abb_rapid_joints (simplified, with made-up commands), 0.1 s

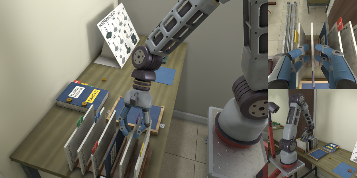R joints -9 15 132 54 41 -34, 646 197 181, 1 53 -85, 100 -2 -1, 15, tips 18 -16 147, 18 15 146, -18 15 146, -18 -15 146. Torso joints 447. Base. Camera 548 630 747, 18 -74 -65, -96 -27 5
MoveAbsJ [-9.4,14.8,132.2,54.0,40.6,-33.8], v10, fine, tool0;
g_MoveTo 15.4;
Set_thumb [18.4,-16.2,146.5];
Set_index [18.4,15.2,146.1];
Set_middle [-18.4,15.2,146.1];
Set_ring [-18.4,-15.2,146.1];
Set_torso [447.2];
Set_base [0.0,0.0,0.0];

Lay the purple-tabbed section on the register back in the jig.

MoveAbsJ [-10.3,17.2,132.9,57.7,38.3,-37.6], v150, fine, tool0;
g_MoveTo 15.7;
Set_thumb [18.4,-16.4,146.7];
Set_index [18.4,16.3,146.3];
Set_middle [-18.4,16.3,146.3];
Set_ring [-18.4,-16.3,146.3];
Set_base [0.0,0.2,0.0];
